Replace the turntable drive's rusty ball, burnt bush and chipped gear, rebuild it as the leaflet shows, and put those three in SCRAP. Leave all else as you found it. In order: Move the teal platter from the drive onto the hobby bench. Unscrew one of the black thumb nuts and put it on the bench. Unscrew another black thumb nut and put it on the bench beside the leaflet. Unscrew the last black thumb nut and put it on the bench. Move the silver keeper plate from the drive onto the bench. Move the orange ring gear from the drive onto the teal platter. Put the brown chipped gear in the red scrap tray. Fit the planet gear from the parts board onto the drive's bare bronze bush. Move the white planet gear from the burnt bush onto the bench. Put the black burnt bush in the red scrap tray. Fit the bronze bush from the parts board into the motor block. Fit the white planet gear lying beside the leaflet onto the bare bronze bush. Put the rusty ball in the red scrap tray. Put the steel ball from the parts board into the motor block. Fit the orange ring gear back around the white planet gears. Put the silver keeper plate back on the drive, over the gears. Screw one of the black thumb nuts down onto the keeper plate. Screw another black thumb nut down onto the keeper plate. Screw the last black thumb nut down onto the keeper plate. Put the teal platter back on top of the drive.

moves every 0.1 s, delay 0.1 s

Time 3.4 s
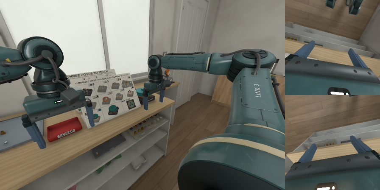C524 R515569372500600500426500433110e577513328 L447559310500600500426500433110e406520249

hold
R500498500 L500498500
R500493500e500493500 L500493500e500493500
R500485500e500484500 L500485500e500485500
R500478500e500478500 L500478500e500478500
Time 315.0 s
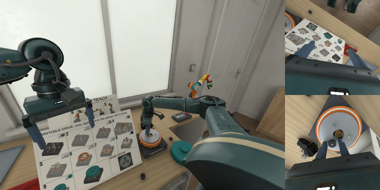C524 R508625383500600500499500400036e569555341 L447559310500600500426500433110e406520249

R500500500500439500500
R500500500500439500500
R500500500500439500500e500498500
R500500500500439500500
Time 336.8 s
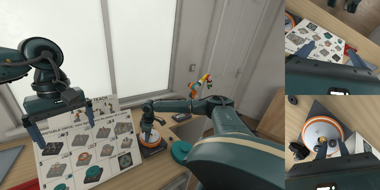C524 R508624369500600500499500400036e575554338 L447559310500600500426500433110e406520249

R500500500500437500500e501496500
R500501500501437500500
R500500500501437500500
R500500500500437500500
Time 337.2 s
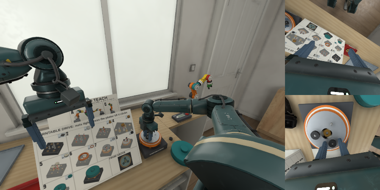C524 R508624369500600500570500428036e575553339 L447559310500600500426500433110e406520249

R500500500500437500500
R500500500500438500500
R500500500500438500500
R500500500500437500500e499496501
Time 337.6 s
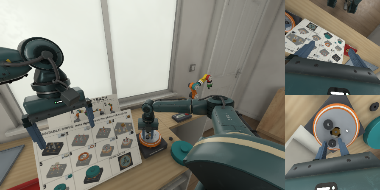C524 R508624369500600500598500520036e575554338 L447559310500600500426500433110e406520249

R500500500500437500500
R500499500501441500484
R500500500500462500500
R500500500500485500500
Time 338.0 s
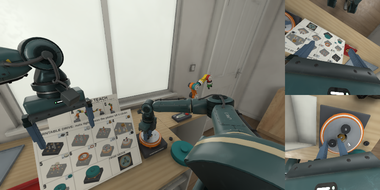C524 R508624369500600500556500583024e575553339 L447559310500600500426500433110e406520249

hold
R500500500500504500500
R500501500500523500495
R500501500500544500500
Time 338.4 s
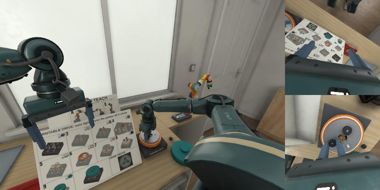C524 R508624369500600500564500577024e575553339 L447559310500600500426500433110e406520249

R500501500500556500500
R500501500500558500500
R500501500500558500500
R500501500500558500500e501497500
